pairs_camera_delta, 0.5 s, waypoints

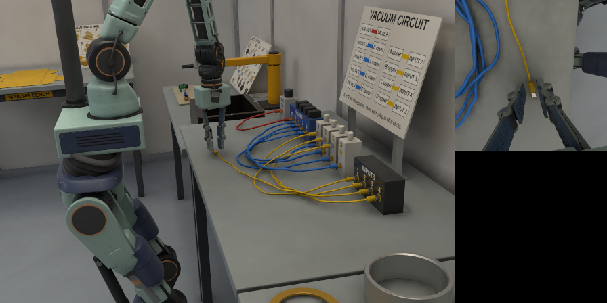R -38 -26 1617, 5 94 34, -91 18 -37, 22. Base. Camera 564, -5 -94 -34

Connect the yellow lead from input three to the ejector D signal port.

position x=+1 y=+18 z=+7 rotation rx=+0.0 ry=+0.4 rz=+0.2 | base forward=+0 left=+0 turn_left=+0.0
